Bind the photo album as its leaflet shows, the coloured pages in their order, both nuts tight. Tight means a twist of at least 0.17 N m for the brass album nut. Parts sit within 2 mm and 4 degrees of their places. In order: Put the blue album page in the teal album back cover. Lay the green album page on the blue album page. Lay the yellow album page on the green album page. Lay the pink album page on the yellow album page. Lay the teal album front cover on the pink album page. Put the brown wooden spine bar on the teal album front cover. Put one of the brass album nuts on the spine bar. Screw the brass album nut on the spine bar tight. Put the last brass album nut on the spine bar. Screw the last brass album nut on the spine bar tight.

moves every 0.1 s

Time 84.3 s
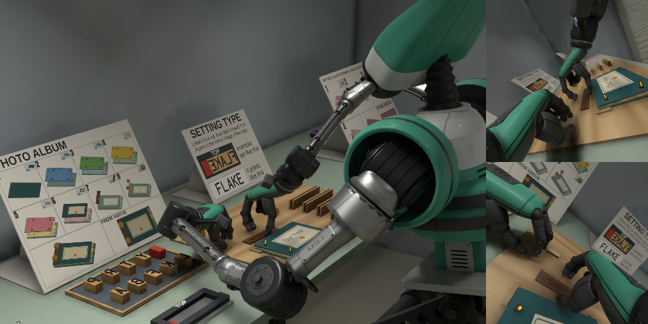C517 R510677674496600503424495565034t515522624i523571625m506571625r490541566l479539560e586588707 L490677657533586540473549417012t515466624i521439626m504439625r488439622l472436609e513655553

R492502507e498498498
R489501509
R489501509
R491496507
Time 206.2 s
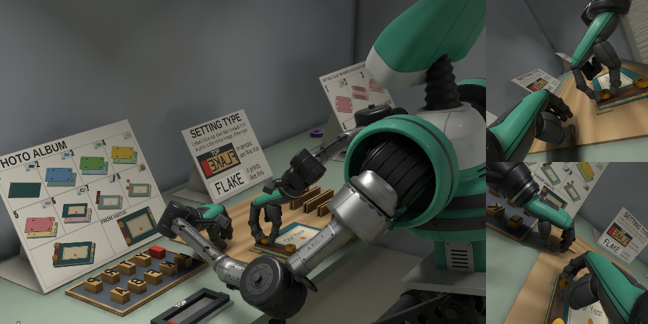C517 R513673651498600500437499578018t515530624i524561625m506564625r490543557l478541552e583621703 L490677657533586540473549417012t515466624i521439626m504439625r488439622l472436609e513654553

R500500499501551499500t501510497i499495498r500500499l500500499e463492465
R500499499501531499500t502512497i499494498m500494498
Rt502511497r500501499 Lt496518502
Rt502510497i499495498
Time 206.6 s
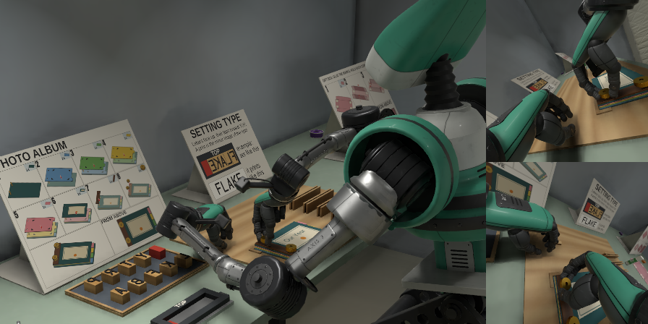C517 R513673650498600501469499595017t514530624i524561625m506564625r490543556l478541551e573619694 L490677657533586540473549417012t515466624i521439626m504439625r488439622l472436609e513654553

Rt502507498i499497499m500496499
hold
hold
R499500500500499499500t501503499i500498499m500498499e498494500 Lt497517503
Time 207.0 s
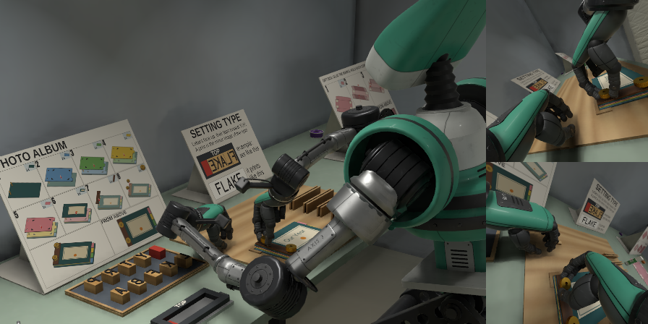C517 R513673650499600501469499595018t515530624i524562625m506565625r490543556l478541551e573619694 L490677657533586540473549417012t515467624i521439626m504439625r488439622l472436609e513654553

R499500500500497499500t500499500i500499500m500500499e499489502
R500499500500489500500i500501500m500501500e502483508
R500499501500480500500t500498500i500502500m500502500
R500500501500465500500t500498500i500502500m500502500e518483524
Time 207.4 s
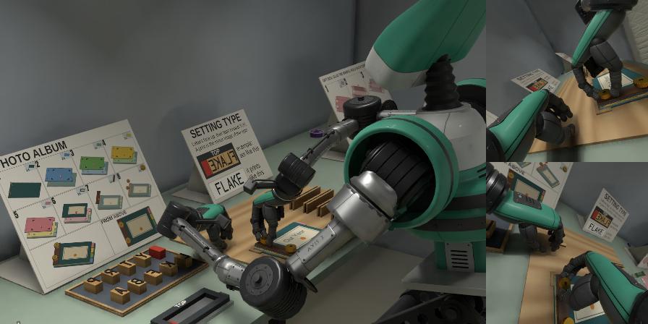C517 R513673650499600502451498587022t514528624i524564625m506567625r490543556l478541551e574613696 L490677657533586540473549417012t515466624i521439626m504439625r488439622l472436609e513655553

R500501501499450500500t500496500i500503500m500504500
R501500502499441500500i500504500m500503500r500499501l500500501
R501500502500438500500t500497500i500504500r500498504
R500500502500441500500i500503500r500500504l501498505 Lt497518502
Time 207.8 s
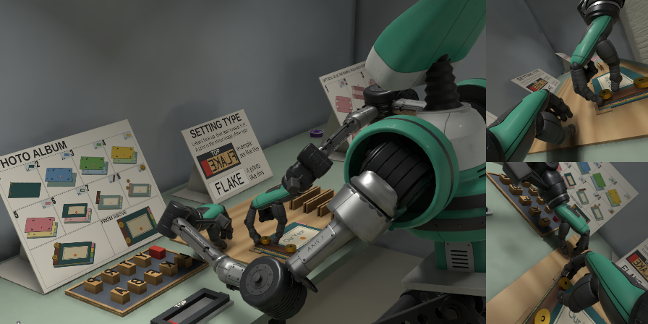C517 R514673651499600501406499534029t514525624i524568625m506570625r490542558l478541552e588608710 L490677657533586540473549417012t515466624i521439626m504439625r488439622l472436609e513655553

R500500502499445500500r500500504l501499503e534487520
R500500502498449500500r500500504l501498504
R499500502498455501500r500499502l501498503
R498500502499461501500r500500502l501499503
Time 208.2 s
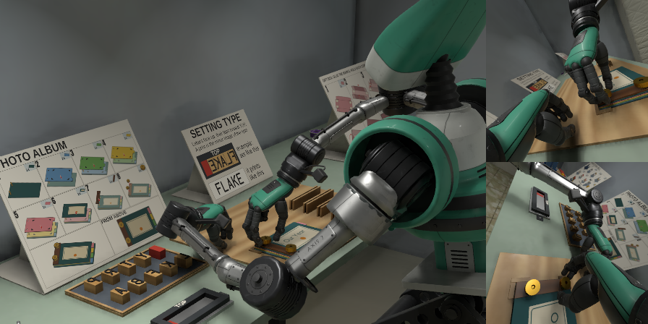C517 R514673651499600500409499458030t514524624i524569625m506570625r490542563l479538557e598603715 L490677657533586540473549417012t515466624i521439626m504439625r488439622l472436609e513655553

R497500503499464501500r500500502l500500502
R497499502499464500500
R498500501499463500500t501500501r500499501l500500501e495525497
R498501501499462500500r500499501e493539493
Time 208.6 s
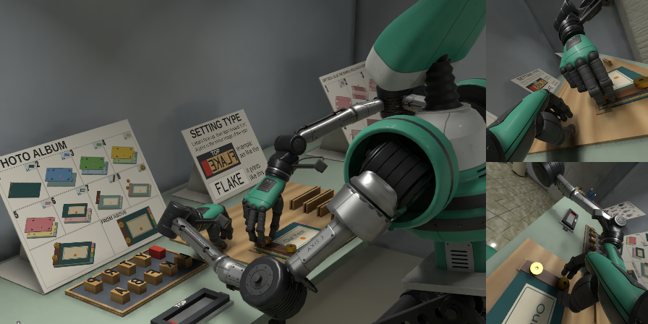C517 R514673651499600499442499419030t515524624i524569625m506570625r490541565l479539559e597606715 L490677657533586540473549417012t515466624i521439626m504439625r488439622l472436609e513655553

R499502502500456500500
R499502502500447500500r500499501
R498501501500441500500
R497501500500438499500
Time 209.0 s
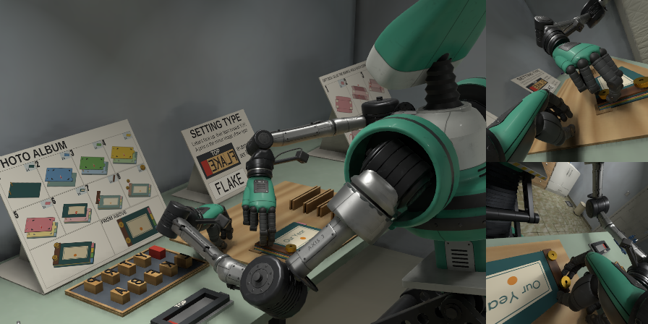C517 R513673652500600498512498401030t515524625i524569625m506570625r490540566l479538559e587617707 L490677657533586540473549417012t515467624i521439626m504439625r488439622l472436609e513654553

R497500500501438499500e450496457
R498500500501438500500e453488454
R497500500501438500500
R498499500502438500500
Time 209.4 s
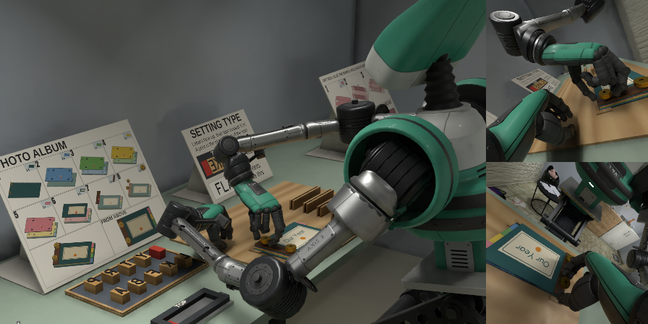C517 R513673651501600497583498445030t515524625i524569625m506570625r490540566l479538559e569614689 L490677657533586540473549417012t515467624i521439626m504439625r488439622l472436609e513654553

R499500500502452500500e478491466
R498500501502476500500
hold
hold
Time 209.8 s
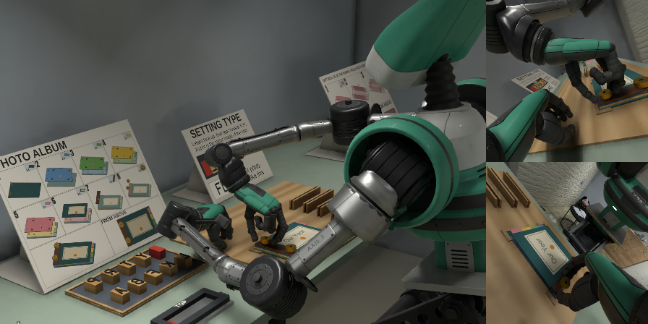C517 R513673651501600499596498474030t515524625i524569625m506570625r490540566l479538559e563612681 L490677657533586540473549417012t515466624i521439626m504439625r488439622l472436609e513654553

Rt500502500i499499500m500499500
R499500501t500506500i499495500m500495500
R500500501500502500500t500506500
R500500502500507500500t500505500i500495500m500495500 Lt497517503
R499501502500515500500t500503499i500499499m500499499
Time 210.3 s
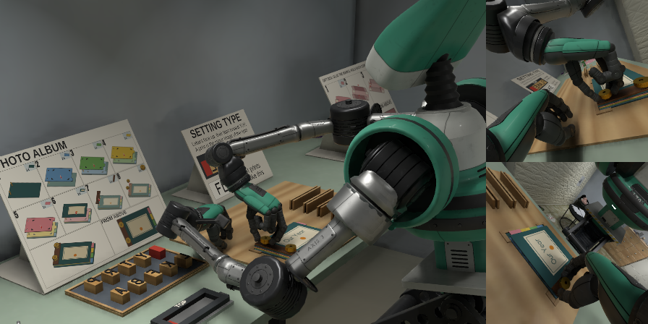C517 R513673651501600499595499470021t515530625i523565626m506566626r490540566l479538559e564612681 L490677657533586540473549417012t515466624i521439626m504439625r488439622l472436609e513654553

R499501502500531500500t501508497i500497499m500496498r500500498l500501499
R500501501500547500500t501513495i499495498m500494497r500500497l501500497e522506534
R500501502500555500500t501515495i499493498m499492497l501500497
R501501502499557500500t502518494i499491497m499490496r500500497l501501497e538505545 Lt497518502
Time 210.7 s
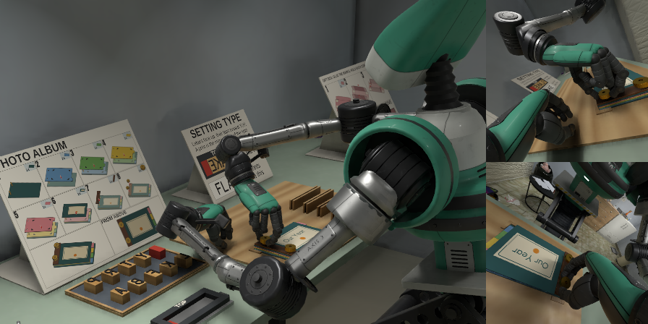C517 R513673652501600500564500423017t515533623i524564625m506566625r490540563l479539557e571615693 L490677657533586540473549417012t515466624i521439626m504439625r488439622l472436609e513654553

R501500501499558500500t503519494i499490497m499489496r500500497l501500497
R500500501499558500500t503520493i498490497m500489496l500500498e546500540
R500500500499558501500t504519493r500500497l500500498
R500500500499557501500l500501498e542489529
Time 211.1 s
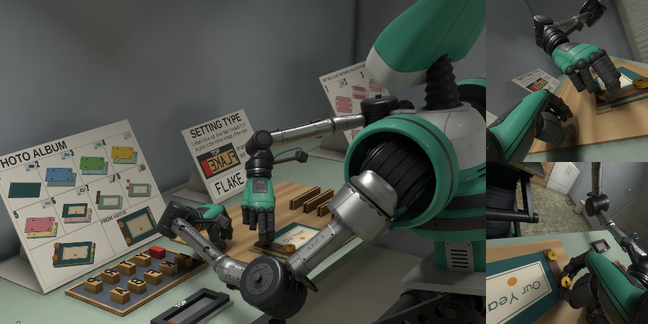C517 R513673652500600500489500401016t515533623i524564625m506565625r491540560l479539554e588615709 L490677657533586540473549417012t515466624i521439626m504439625r488439622l472436609e513654553

R500500500499552501500t503517494m500490496r499501497 Lt497518502
R500500500499546501500
R500500500500543500500t502516495i499491498m500491497l500501499
R500500499500541500500r500501499e511492506
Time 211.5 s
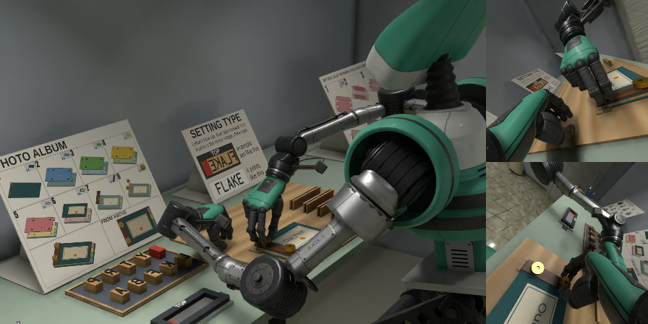C517 R514673652500600500429500429016t515533624i524564625m506565625r490541558l479540552e599608715 L490677657533586540473549417012t515466624i521439626m504439625r488439622l472436609e513654553

R500500499499539500500t502515495l500501499e507508503
R500501499499541500500t502514495i498492497m499492497r500501499
R499501499500547500500t503513496i498493498r500501499l500501499
R499500499501552500500t503512496i498494498m500493497
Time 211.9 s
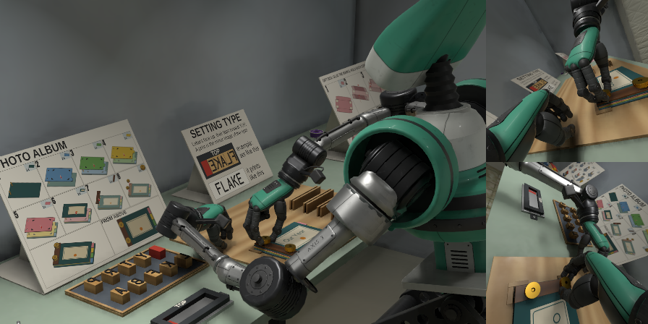C517 R514673651499600499402499480016t515533624i524564625m506565625r490542557l478541551e599612715 L490677657533586540473549417012t515467624i521439626m504439625r488439622l472436609e513655553

R498500499501555500500t503513496i499493498r500501499
R498500499501557500500t502513496e463515475
R498500499501558500500
R498500499501558500500e458515463 Lt497517503
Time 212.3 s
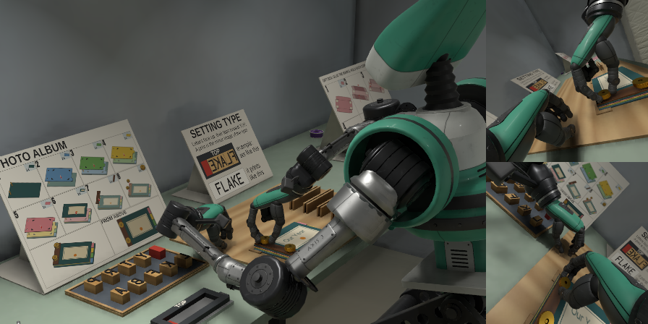C517 R513673651498600500417498555017t515532624i524563625m506565625r490543556l478542551e587619706 L490677657533586540473549417013t515467624i521439626m504439625r488439622l472436609e513654553

R498500499500558499500e458507461
R499500500501551498500e463492466
R499499500501531498500 Lt498517503
hold
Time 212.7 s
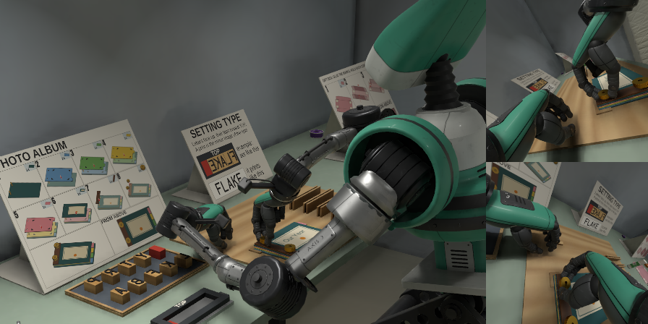C517 R513673651499600501468499595017t515532624i524563625m506565625r490543556l478542551e573619694 L489677657533586540473549417012t515466624i521439626m504439625r488439622l472436609e513654553

hold
Lt497518502
Lt497518502
Rt502512496i499494498m500494498
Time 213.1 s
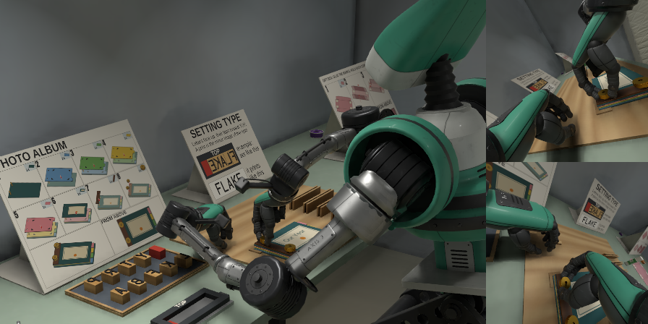C517 R513673651499600501469499595017t515532624i524563625m506565625r490543556l478542551e573619694 L490677657533586540473549417012t515466624i521439626m504439625r488439622l472436609e513654553

R500500500500499500500t501505499i499497499m500497499e499494501
R500500500500497500500t500499500i500501500m500501500e499490503
R499500501500489500500t500499500i500501500e502483508
R499500501500480500500t500499500i500502500m500502500
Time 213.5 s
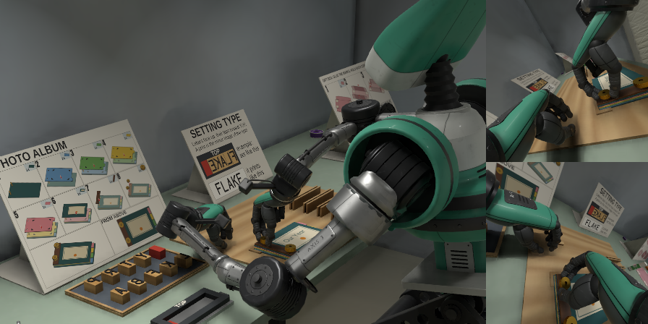C517 R513673651499600501460498591021t515530624i524565625m506566625r490543556l478542551e573615695 L490677657533586540473549417012t515466624i521439626m504439625r488439622l472436609e513655553

R500500501500465500500t500498500i500502500m500502500e519482523
R501501501500450500500t500497500i500504500m500504500
R501500502499441500500t500497500m500502500 Lt497519502
R501501502499438499500
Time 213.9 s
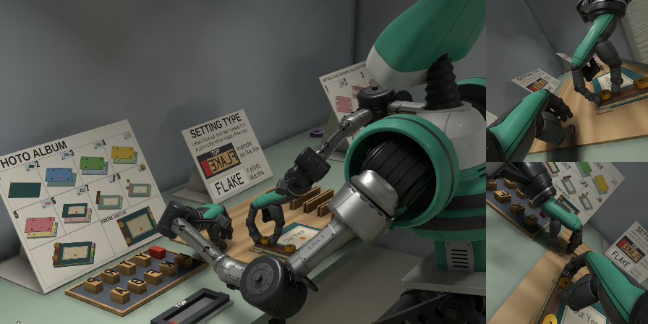C517 R514673651499600501410499544027t515527624i524569625m506570625r490543556l478542551e584609706 L490677657533586540473549417012t515466624i521439626m504439625r488439622l472436609e513654553

R500500502499441500500t500498500r500500503l500498504
R500500502499445501500t500498500i500501500r500499504l500499503e534488520
R500500501499449501500t500498500r500498507l501498506 Lt497518502
R499500502499455501500r500499504l500499503
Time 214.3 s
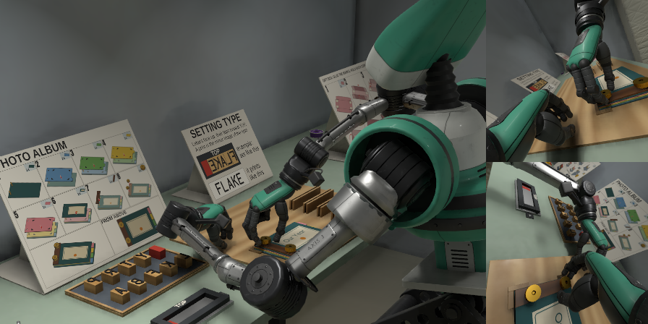C517 R514673651499600501404499471029t515525624i524570625m506569625r490541562l479540556e597604715 L490677657533586540473549417012t515467624i521439626m504439625r488439622l472436609e513654553

R498500502499461500500r500501503l500500503
R498500503499464500500t500499500r500500502l500500502
R498499502499464500500
R498500501499463500500r500500502e496527497
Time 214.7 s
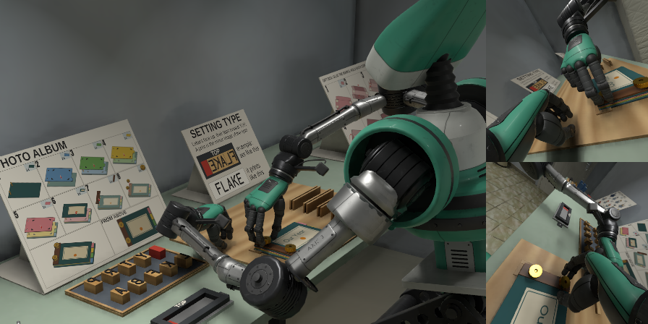C517 R514673652499600500431499427030t515524624i524570625m506569625r490541564l478540558e598602715 L490677657533586540473549417012t515467624i521439626m504439625r488439622l472436609e513654553

R498500500499462500500r500500502l500500501e493541494
R499502502499456500500r500499501
R498502502500447500500r500499501
R497500501500440500500l501500501
